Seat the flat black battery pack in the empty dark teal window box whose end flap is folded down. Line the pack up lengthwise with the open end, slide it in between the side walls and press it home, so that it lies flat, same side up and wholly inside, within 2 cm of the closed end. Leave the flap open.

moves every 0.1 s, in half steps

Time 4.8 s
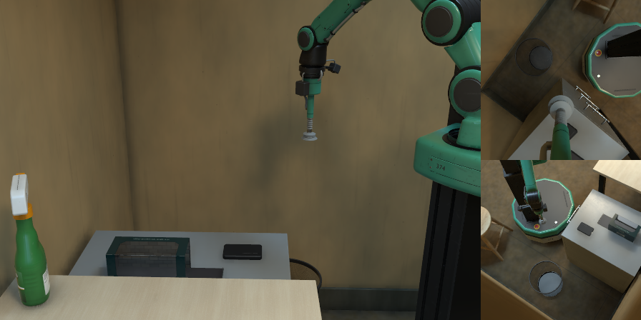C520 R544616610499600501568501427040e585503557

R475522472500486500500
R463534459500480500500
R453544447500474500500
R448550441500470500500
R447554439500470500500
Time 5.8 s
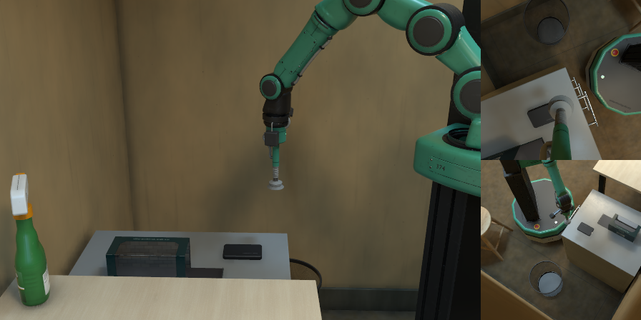C520 R520641584500600500594500466040e564518551

R453566447500474500500
R457570450499474502500
R460574455501478503500
R466574461501480503500
R474564471499484502500
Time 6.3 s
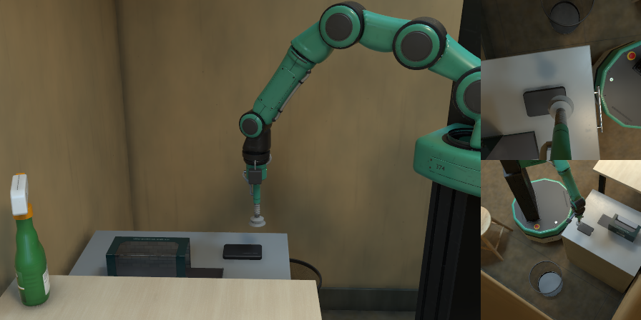C520 R506663570501600500600499491040e552534547

R483548482499490502500
R492528490
hold
hold
hold
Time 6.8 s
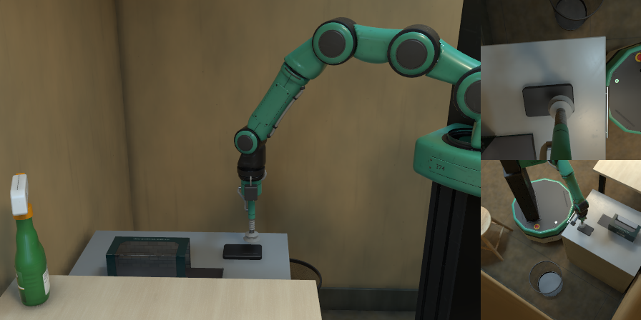C520 R504670567500600500600500495040e550541546

hold
hold
R503496499
hold
hold
R500502500
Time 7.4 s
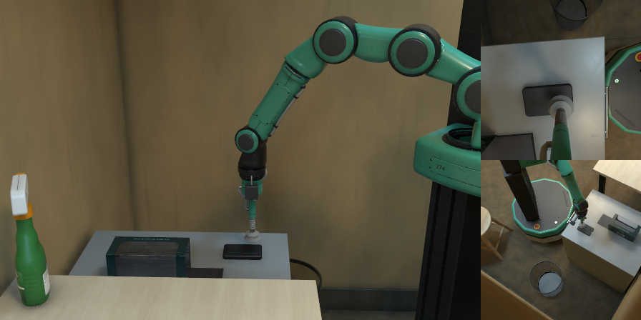C520 R504670567500600500600500495040e550540546

R498514499
R499526497500500500460
R499534497
R498534499502500501500
R500526500
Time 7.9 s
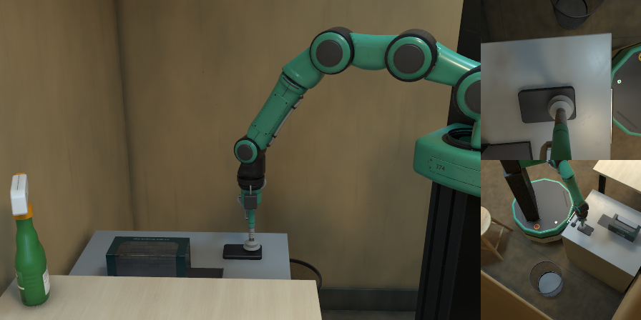C520 R503676567501600500600499495000e548546547

R501516498
R500508500
hold
hold
R498486499
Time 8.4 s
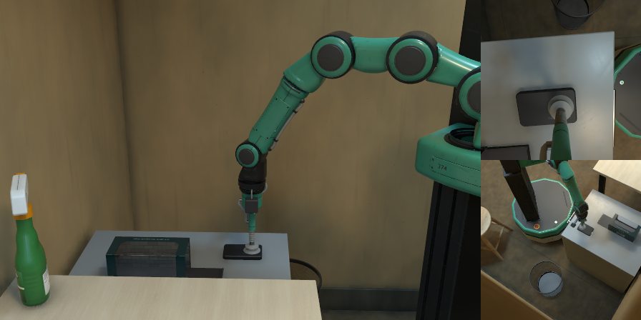C520 R504678567499600500600501495000e548548547

R496468495
R480460472
R467468445
R458484426
R454500421
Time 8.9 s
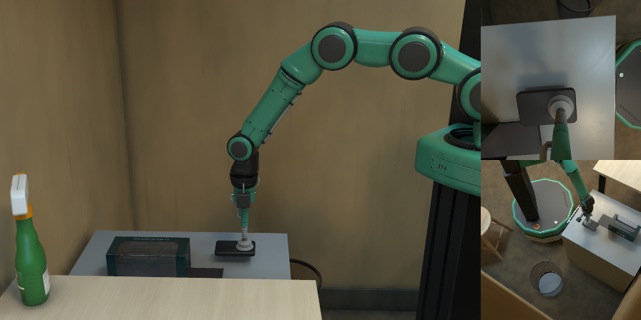C520 R498671556500600501600500495000e546543539

R455508423
R458506426
R465504441
R475504457
R485502478
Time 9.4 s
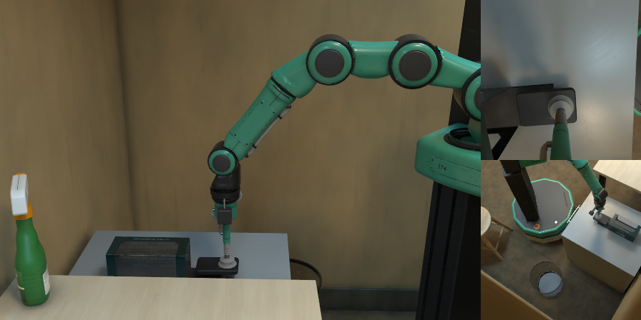C520 R488672539500600501600500495000e542548528

R494502494
hold
hold
hold
hold
R496504499
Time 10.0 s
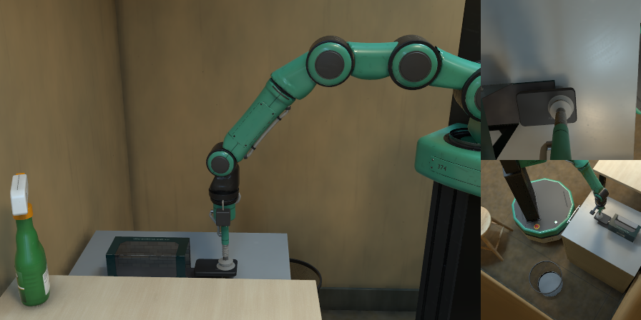C520 R487672537500600500600500495000e542548528

hold
hold
R497502501
hold
R497500501
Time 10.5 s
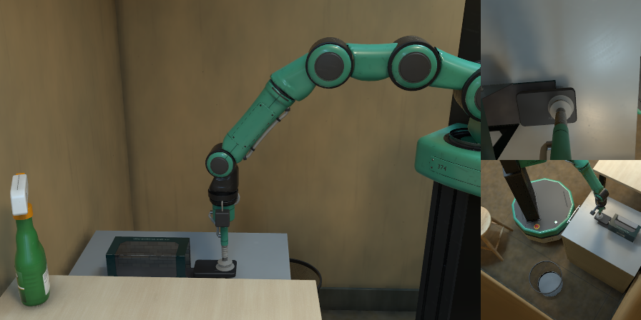C520 R487673537500600500600500495000e542549528

R483500501
R464502500501500503500
R451506501
R448508502501500503500
R451512501
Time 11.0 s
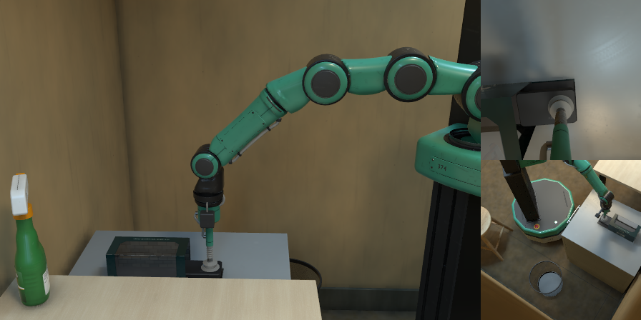C520 R476674538499600501600501495000e541558528

R456514502
R466518501501500503500
R478522500499500502530
R488516499499500502500
hold
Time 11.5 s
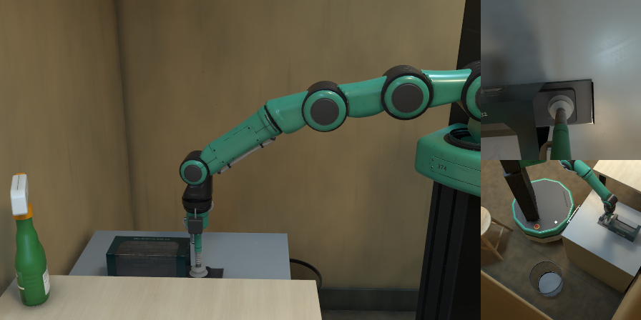C520 R470677538497600500600503495040e541572527

R497504501
hold
hold
hold
hold
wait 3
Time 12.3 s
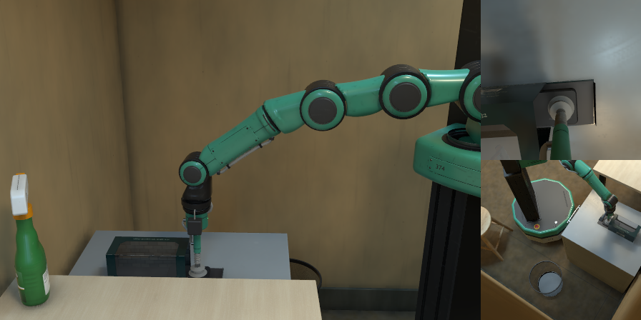C520 R470678538497600500600503495040e541571527

R504496501
hold
R503496499
hold
hold
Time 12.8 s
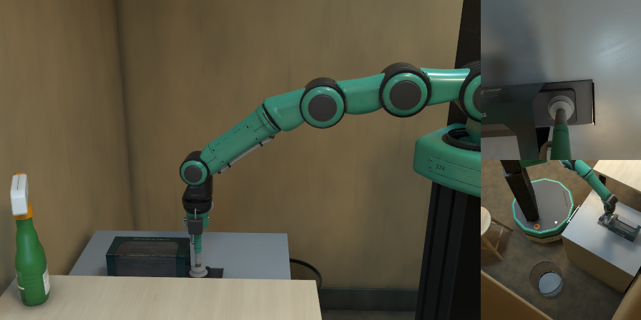C520 R470678538497600500600503495040e541570527

R503494499501500506500
R503488499502500516500
R506482499505500525500
R510482499505500532500
R511486498506500535500
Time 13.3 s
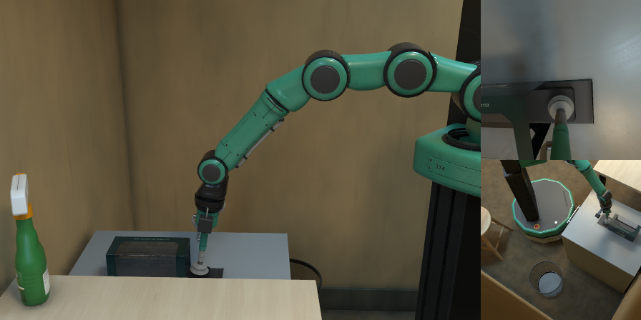C520 R471675538484599503599517496040e542553527

R512488501506500535500
R510490499505500537500
R509492501505500537500
R512496501503500535500
R511496502503500535500
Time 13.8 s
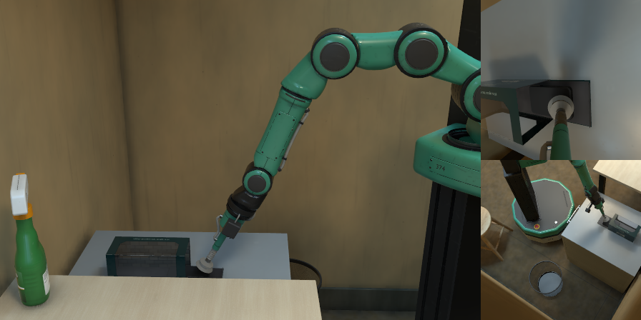C520 R474673538449586508586551497040e545544527

R509498501502498537500
R507498500499498538500
R508502498499498538500
R506502499499498538500
R507502500497498537500e496556517
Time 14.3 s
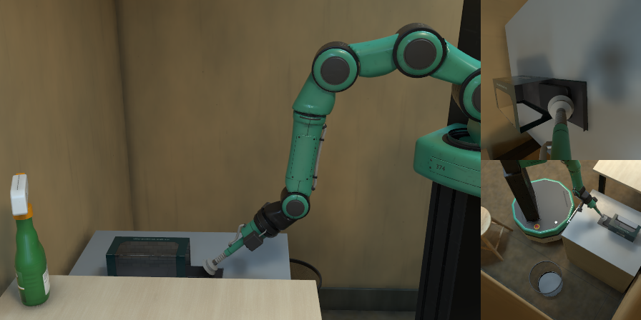C520 R477673538423564507564577499040e546553530

R507502500497498537500
R506502499499498538500
R503502499499498538500
R500500500500498536500
R496500499501498532500
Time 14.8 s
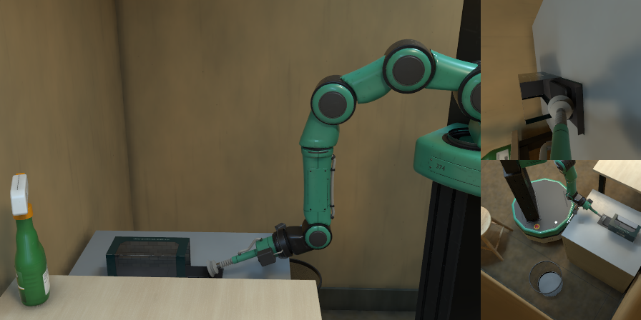C520 R478674538406535505535594499040e548571533

R482500502500500519500
R466500501499500509500
R450498500501500503500
R442500500
R434500502
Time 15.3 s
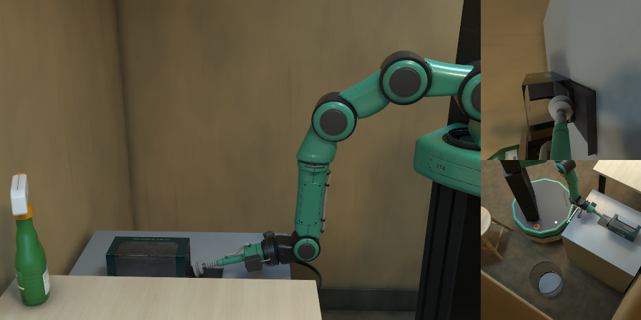C520 R467674538403526504526597499040e548579532

R431502502
R431500502
R434498502
R444498501
R454498501
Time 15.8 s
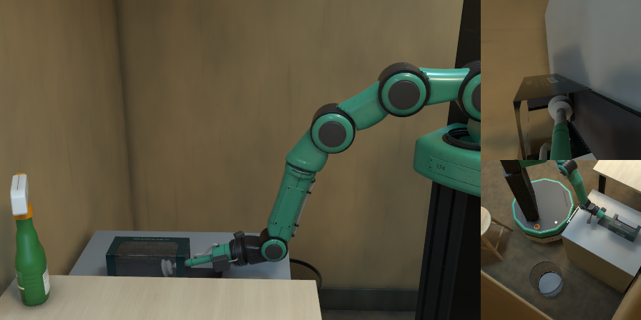C520 R449675539403526504526597499040e547585529

R466498501
R474498502
R487498501
hold
hold
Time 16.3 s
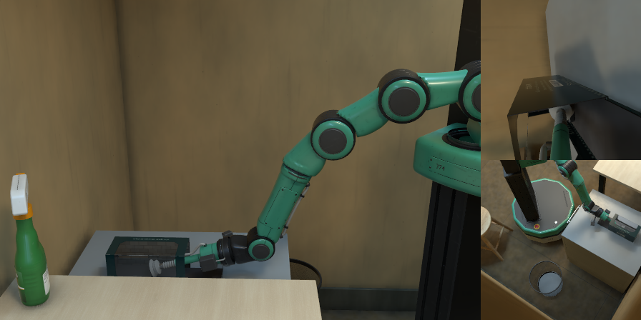C520 R443675539404526504526597499040e547588529

R523494498
R547490498
R569480498
R586470497
R590458497
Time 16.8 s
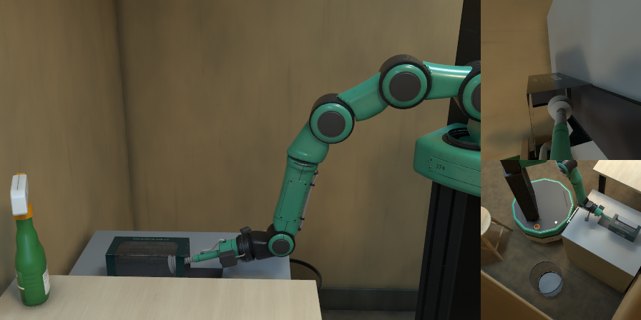C520 R454672538404526505526596499040e546577530

R589450496
R582440496
R573434498
R554440498
R535454497
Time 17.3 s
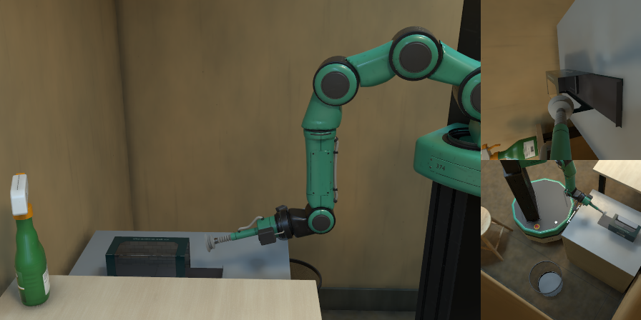C520 R478655537404527505527596499040e548558533

R517476499
R504492501
hold
hold
hold
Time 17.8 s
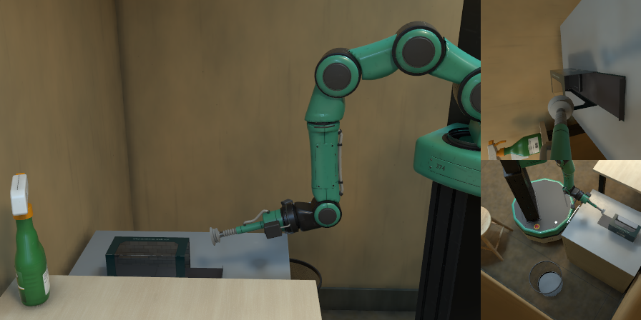C520 R480652537404526504526597499040e549555533

hold
hold
R500500500
hold
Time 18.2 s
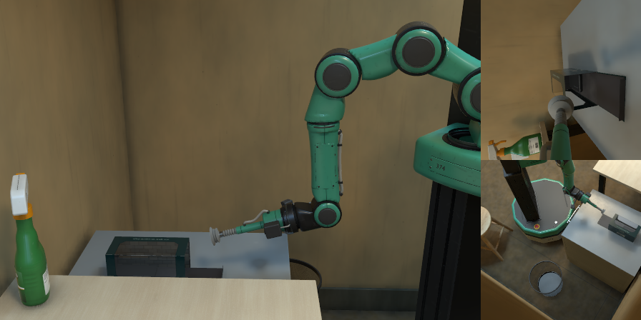C520 R480652537404526504526597499040e549555533

hold
R500498500
done
